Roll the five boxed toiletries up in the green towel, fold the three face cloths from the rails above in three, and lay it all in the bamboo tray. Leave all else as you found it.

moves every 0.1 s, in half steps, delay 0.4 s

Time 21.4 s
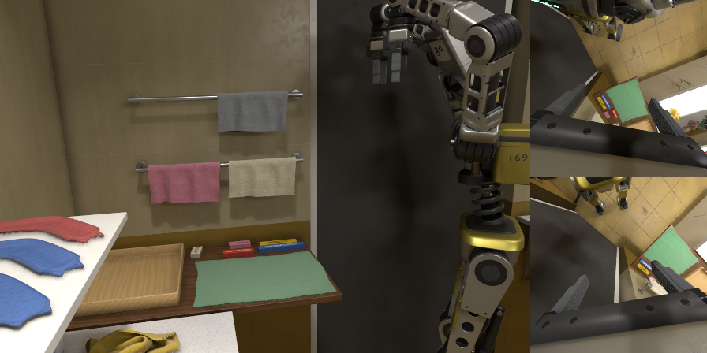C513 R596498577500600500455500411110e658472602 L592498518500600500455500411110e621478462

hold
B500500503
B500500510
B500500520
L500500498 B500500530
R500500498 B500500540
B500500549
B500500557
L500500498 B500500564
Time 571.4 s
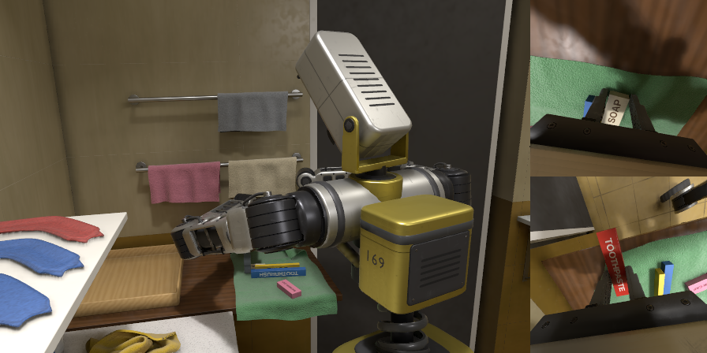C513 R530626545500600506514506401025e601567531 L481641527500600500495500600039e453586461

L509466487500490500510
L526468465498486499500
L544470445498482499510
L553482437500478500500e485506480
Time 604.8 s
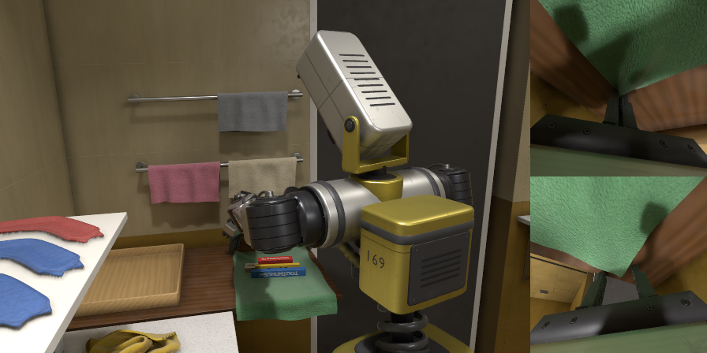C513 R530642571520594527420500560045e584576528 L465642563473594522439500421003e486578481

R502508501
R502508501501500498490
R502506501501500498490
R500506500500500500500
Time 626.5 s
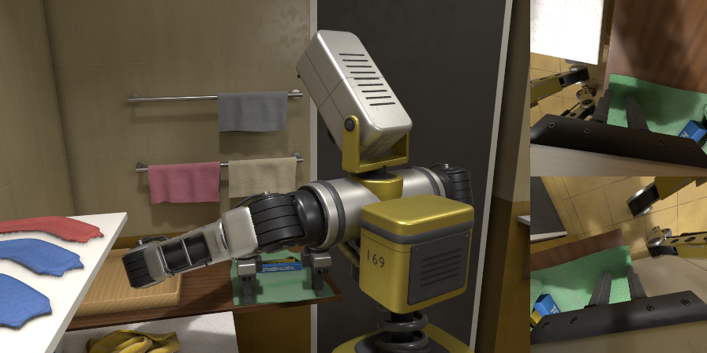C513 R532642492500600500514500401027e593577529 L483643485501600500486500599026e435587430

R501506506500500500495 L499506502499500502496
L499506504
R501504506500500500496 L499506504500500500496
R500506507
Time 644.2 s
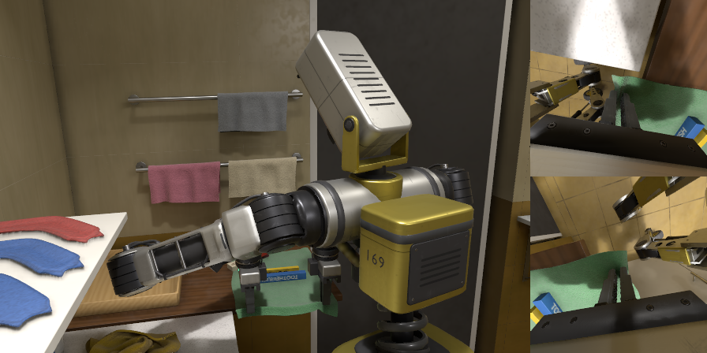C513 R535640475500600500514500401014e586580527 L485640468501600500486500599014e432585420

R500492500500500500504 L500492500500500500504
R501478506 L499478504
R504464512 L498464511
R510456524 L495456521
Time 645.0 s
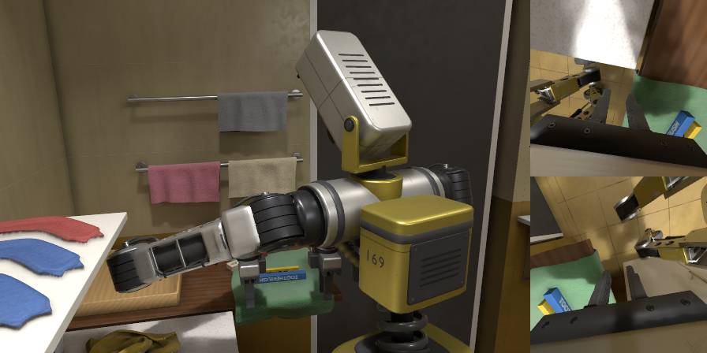C513 R536634477499600500514500401028e587578528 L485635470501600500486500599028e432584421

R503498507500500500500
R500500500
hold
hold
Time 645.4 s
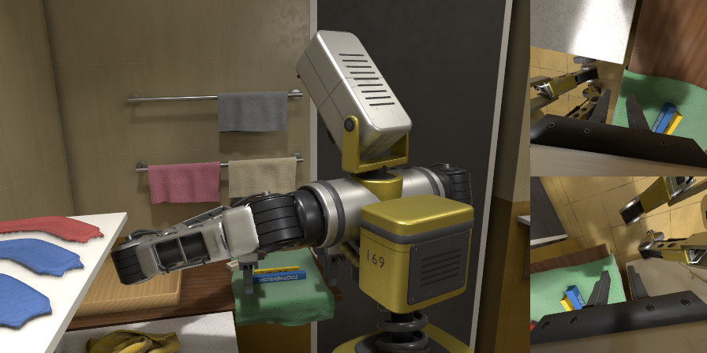C513 R540629484500600500514500401031e595573530 L484629475501600500486501599028e432582426

hold
hold
hold
hold
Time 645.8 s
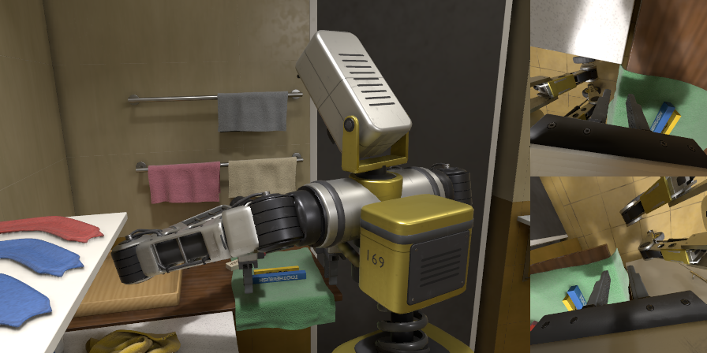C513 R540629484500600500514500401031e595573530 L484629475501600500486500599028e432582426

hold
hold
hold
hold
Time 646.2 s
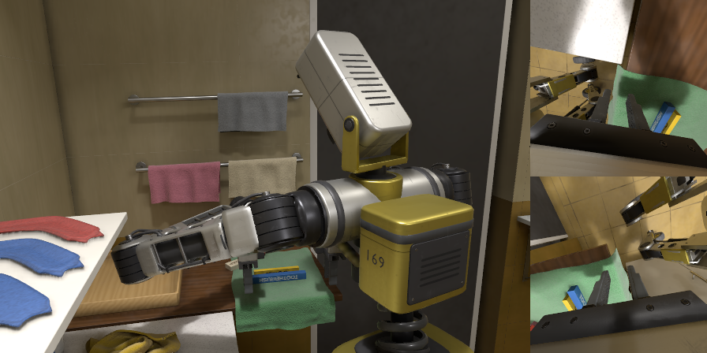C513 R540629484500600500514500401031e595573530 L484629475501600500486500599028e432582426

hold
hold
hold
hold
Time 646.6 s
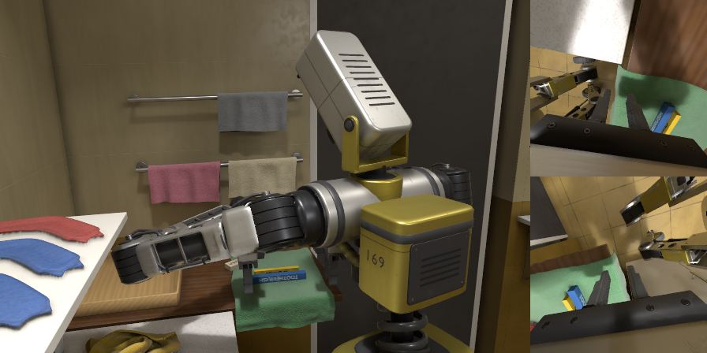C513 R540629484500600500514500401031e595573530 L484629475501600500486500599028e432582426

hold
hold
hold
hold
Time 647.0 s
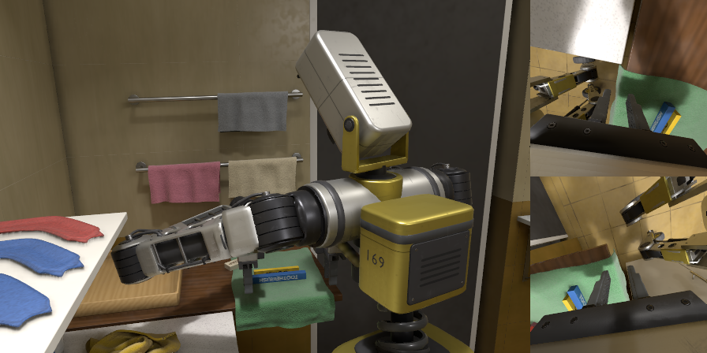C513 R540629484500600500514500401031e595573530 L484629475501600500486500599028e432582426

hold
hold
hold
hold
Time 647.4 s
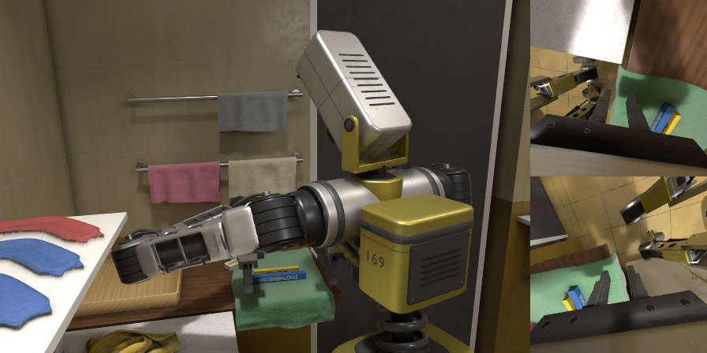C513 R540629484500600500514500401031e595573530 L484629475501600500486500599028e432582426

hold
hold
R499498512500498500500 L499494519500496500505
R496498527 L499488540500490500511
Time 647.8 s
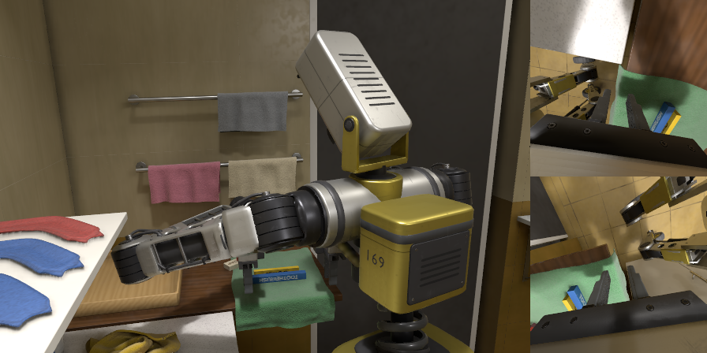C513 R540629484500600500514500401031e595573530 L484629475501600500486500599028e432582426

R493496539500496500500 L499482562500484500500
R492494548500494500504 L500478575500482500507
R491494552500494500500e518480502 L498478588501480503500
R489494555500494500500 L497482594501476503506
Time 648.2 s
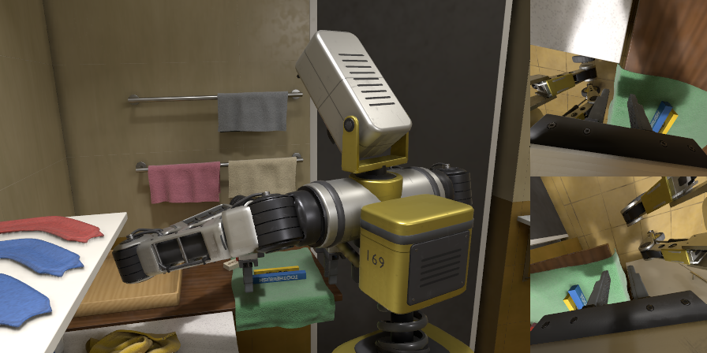C513 R540628486500600500515500401031e597572530 L484628480501600500483500599039e433582429

R490494554500494500500 L493488596502474501500
R490494554500492500503 L487494598503472499503
R489496553500492500500 L485498604502468501500
R489496553502492501500 L484502610500466500504e546482567
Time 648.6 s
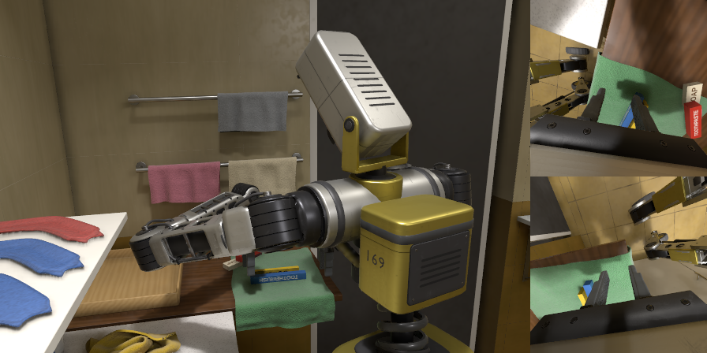C513 R538627496500600500518500402035e600570531 L484624495500600499471500596052e437582440

R489496553502492501500 L484506612502466501500
R488498550501490498503 L482506609502466501504
R488498543501490498500 L483508600502466501500
R490498537500492500500 L484510588503468499503
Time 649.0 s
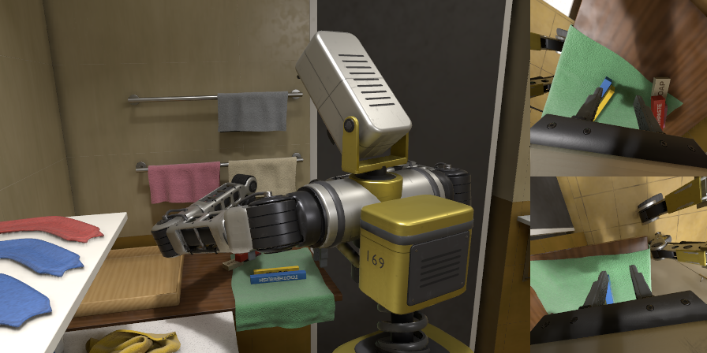C513 R536626507500600500524500403038e603568531 L482623516500600499450501587059e445581454

R493498529500494500500 L490512565503470502500
R494498520502494501500 L491516545503476502500
R495498511502496501500 L493526529502486501500
R497500508 L496534517
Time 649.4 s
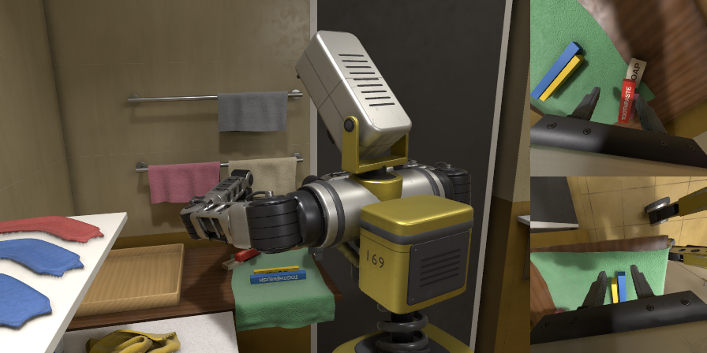C513 R533626517501600500531500405041e604567531 L478624539500600499430501572066e458576468

L499532509
R499500502 L498524503502500501500
hold
hold
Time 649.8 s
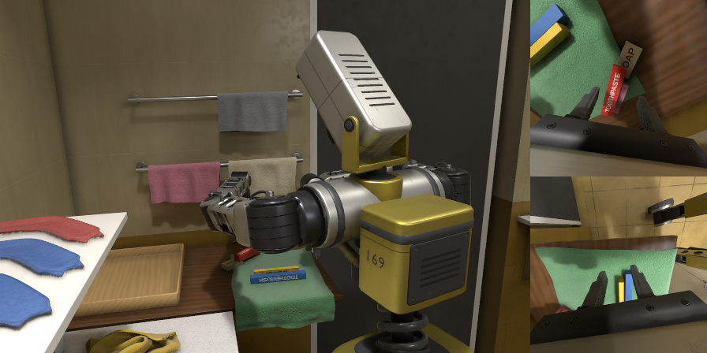C513 R532625521500600500534500406041e603566531 L477628547500600499421501561066e469574476

L500500500
hold
hold
hold
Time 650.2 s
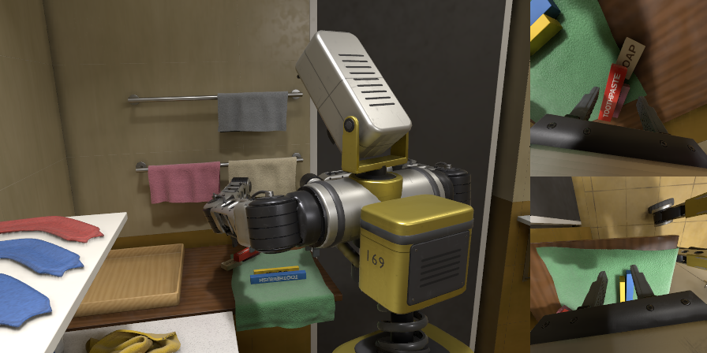C513 R532625521500600500534500406041e603566531 L477633548500600500421500561066e471576476

L504506498
L506512494
L506518494
L502520497500500500496
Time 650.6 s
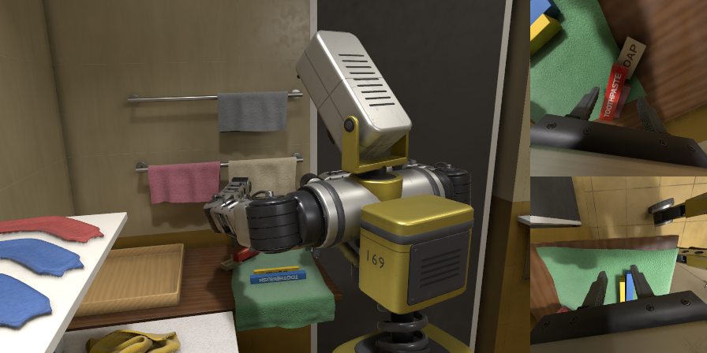C513 R532625521500600500534500406041e603566531 L477633548500600500421500561066e471576476

L501518498
L500514500
L500508500
hold
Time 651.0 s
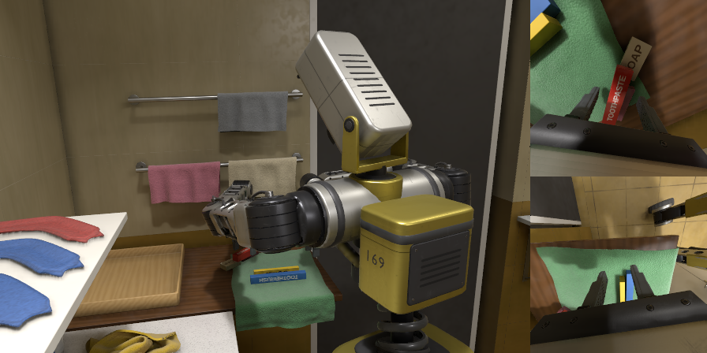C513 R532625521500600500534500406041e603566531 L478635547500600500421500561066e470578475

hold
hold
hold
hold
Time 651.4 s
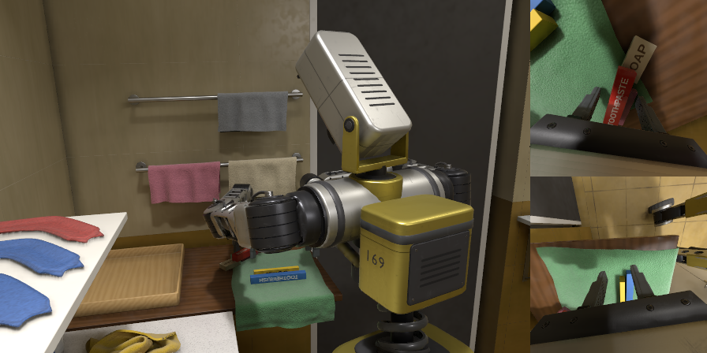C513 R532625521500600500534500406041e603566531 L478638547500600500421500561062e471579475

L500500500500500500460
L500500500500500500460
L500500500500500500460
L500500500500500500490
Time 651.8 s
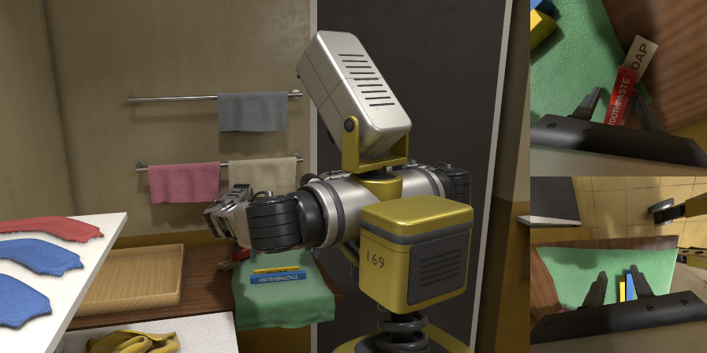C513 R532625521500600500534500406041e603566531 L478638547500600500421500561062e471579475

L500500500500500500490
L500500500500500500490
hold
hold
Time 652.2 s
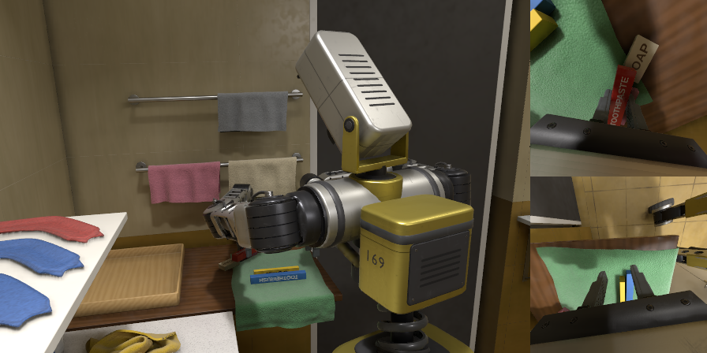C513 R532625521500600500534500406041e603566531 L478638547500600500421500561025e471579475

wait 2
L502492501
L500484500
L501474498
L500470493
L502470489
L500476486
L503484485
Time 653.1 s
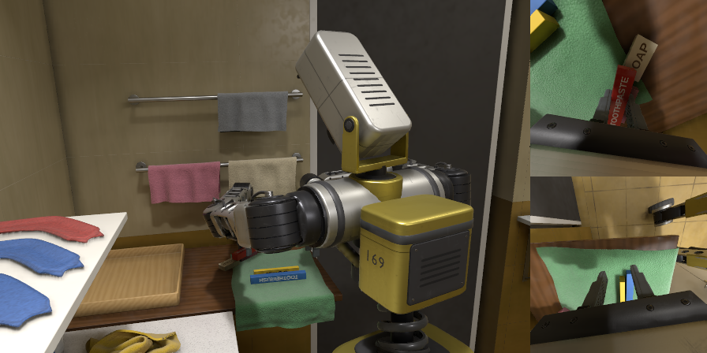C513 R532625521500600500534500406041e603566531 L478636547500600500421500561024e470578475

L503490485
hold
hold
hold
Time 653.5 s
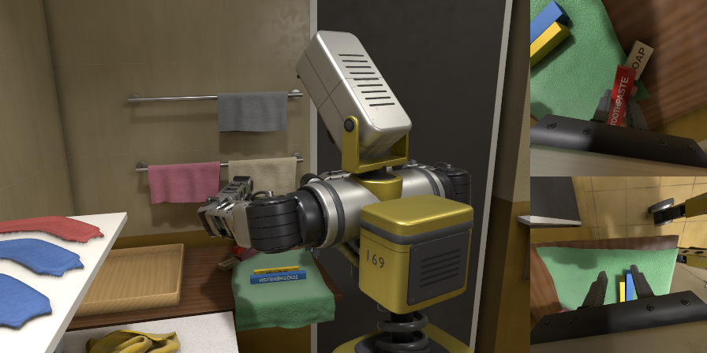C513 R532625521500600500534500406041e603566531 L478630545499600500421499561024e466577473

hold
hold
R505500503500502500500 L503498495500506500500
R512500508500506500503 L508498488500514500500e487496494
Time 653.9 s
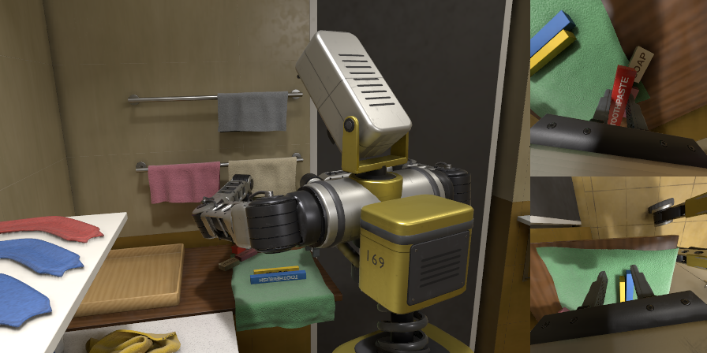C513 R532625521500600500534500406041e603566531 L478629543500600500421500561024e465578472

R518500512500508500500 L514498483500520500500
R523500516500510500500 L519498479500526500500
R528502519500514500500 L521498476498530499500
R530500520500514500500 L523498472498532499500
R529500522498514499500 L525500474500532500500
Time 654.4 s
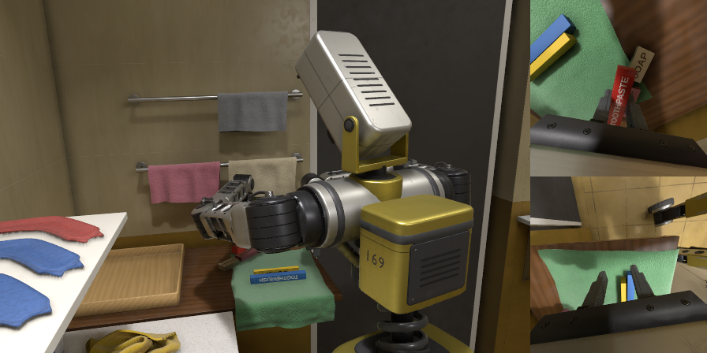C513 R534625522500600500531500405044e606566531 L480629542499600500425500566024e462577471

R529500522498516499503 L528502473500534500500
R531500526500520500500 L532502474500534500500
R533500527500522500504 L536504471500534500500
R533500527500522500500 L537506470500532500500
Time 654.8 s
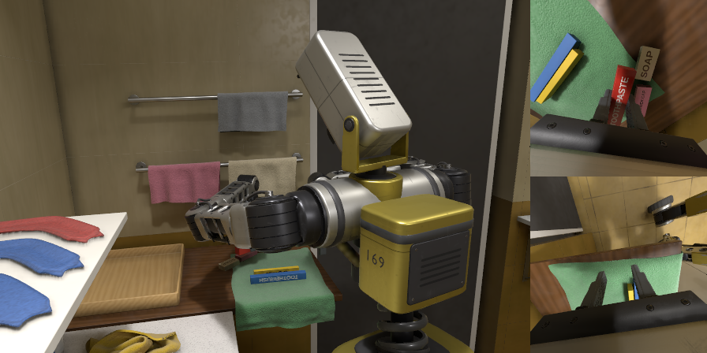C513 R539626526500600500523500403044e611566531 L484628537500600500439500579024e460579469

R531500526500522500500 L536510471498532499500
R526500522500522500500e525490495 L533512476498532499500
R521502519500522500500 L525512481500530500500e498504499
R513500513500518500500 L515514486500518500500
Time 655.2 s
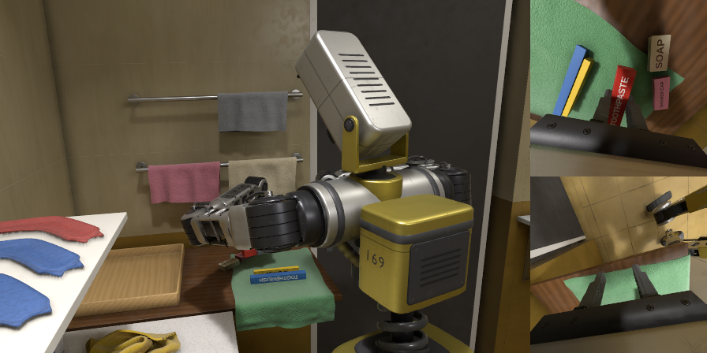C513 R546626532500600500507500400048e619566529 L492629530500600500464499593024e458581467

R507500507500512500503 L507512493
R505500503500508500500 L505512496
R503500502 L503508499
L501504498500502500500
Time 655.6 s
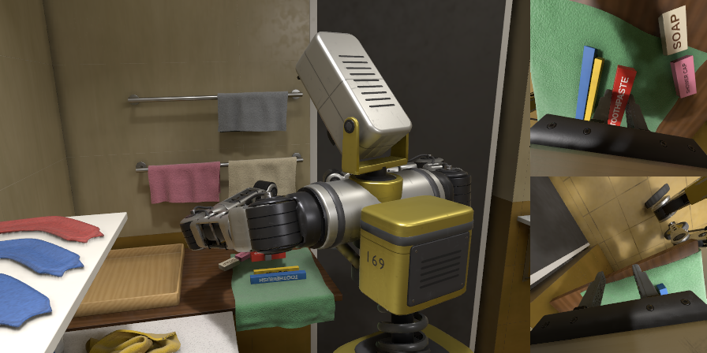C513 R552626536500600500491500400048e623565529 L498632525500600500485500599024e457582466

R500500500500500500503 L500502500
hold
hold
hold
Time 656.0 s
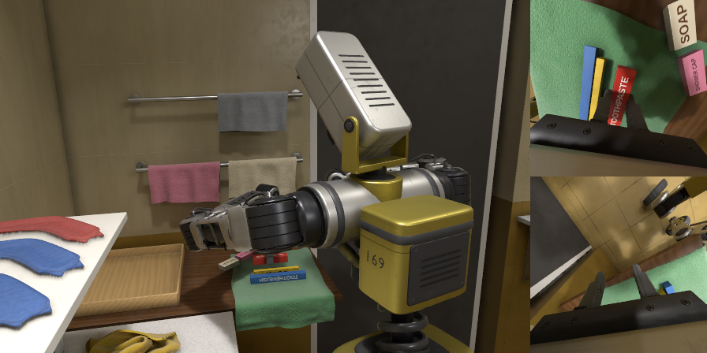C513 R552626537500600500486500401048e624565528 L498634525500600500486500599024e457583466

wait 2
L506502499
L510506500
L514510500
L514512500
L510516500
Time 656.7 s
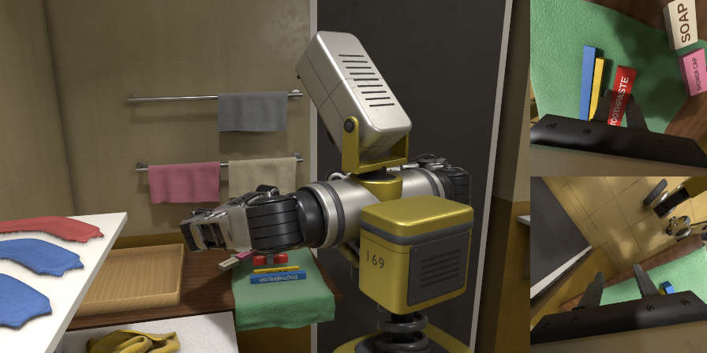C513 R552626537500600500486500401051e624565528 L499634525500600500487500599024e458584466

L503520499
L501520498
L500518500
L502512501
